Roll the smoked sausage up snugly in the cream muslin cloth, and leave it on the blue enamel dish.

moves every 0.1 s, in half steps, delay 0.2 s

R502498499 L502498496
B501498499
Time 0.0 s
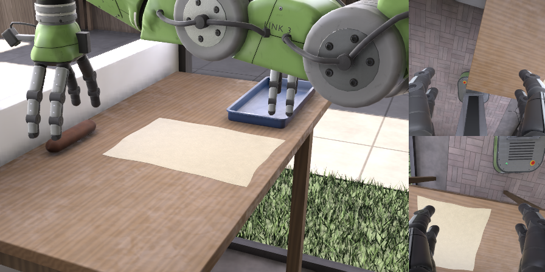C523 R543596533500600500478500402126t518426647i518574647m482574647r482426647e582561473 L443575454500600500522500598126t518574647i518426647m482426647r482574647e505528410

B504493498
B508487496
L501500504 B511480494
B515473492
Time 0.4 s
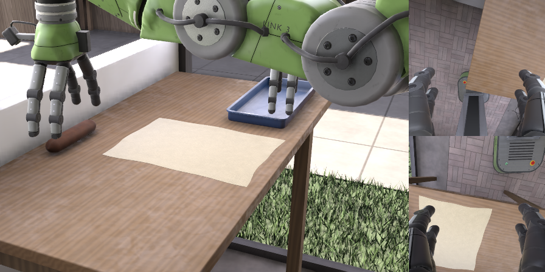C523 R543596535500600500478500403126t518426647i518574647m482574647r482426647e582561474 L442575455500600500522500598126t518574647i518426647m482426647r482574647e505528412

B519466490
R502502503 B522460488
B524456487
B527452486
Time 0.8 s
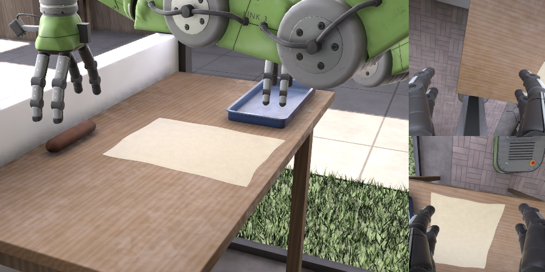C523 R542596551500600500475500403126t518426647i518574647m482574647r482426647e579561487 L439575474500600500525500597126t518574647i518426647m482426647r482574647e501528426

B529448485
B530444483
R501500502 B531441483
B533440482
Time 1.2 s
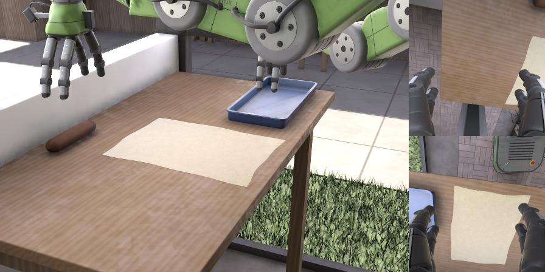C523 R541596576500600500471500404126t518426647i518574647m482574647r482426647e576561510 L435575505500600500529500596126t518574647i518426647m482426647r482574647e495528453

B534439482
B533439482
B532440482
B532442482
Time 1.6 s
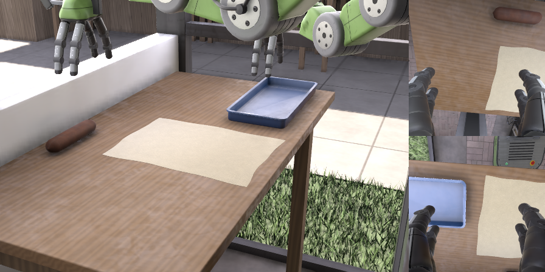C523 R542596609500600500466500406126t518426647i518574647m482574647r482426647e574561540 L433575543500600500534500594126t518574647i518426647m482426647r482574647e490528487

B531444484
B529447485
B527451485
B525456486
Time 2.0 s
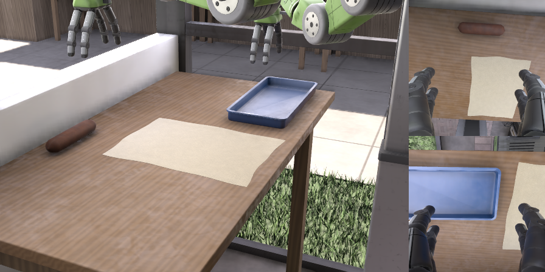C523 R545596639500600500461500408126t518426647i518574647m482574647r482426647e573561569 L432575578500600500539500592126t518574647i518426647m482426647r482574647e486528521

B522461488
B519466490
B515472492
B512478494
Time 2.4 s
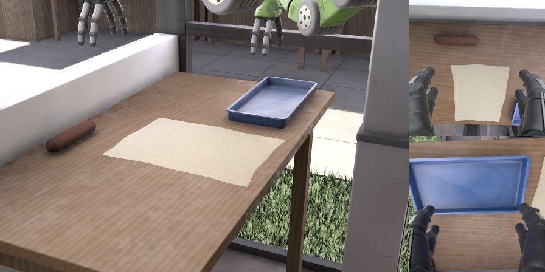C523 R548596661500600499457500410126t518426647i518574647m482574647r482426647e573561591 L433576606500600500543500590126t518574647i518426647m482426647r482574647e484528547

B508485496
B504492498
hold
hold
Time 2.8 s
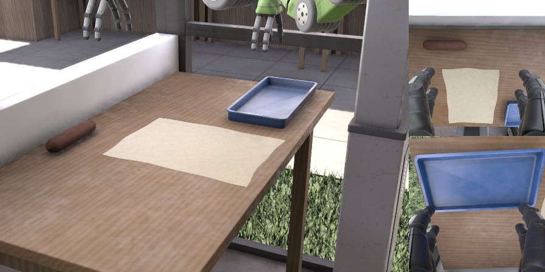C523 R550596672500600499456500410126t518426647i518574647m482574647r482426647e574561602 L434575618500600500544500590126t518574647i518426647m482426647r482574647e484528560

hold
hold
hold
hold
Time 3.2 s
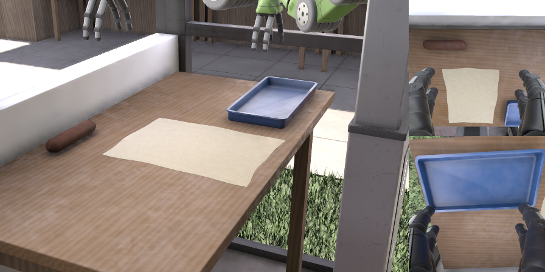C523 R550596671500600500456500410126t518426647i518574647m482574647r482426647e574561603 L434575617500600500544500590126t518574647i518426647m482426647r482574647e484528560

hold
hold
hold
R481502495498492497500t500503500i500498500m500498500r500502500 L497508487501490502500t500497500i500503500m500503500r500497500
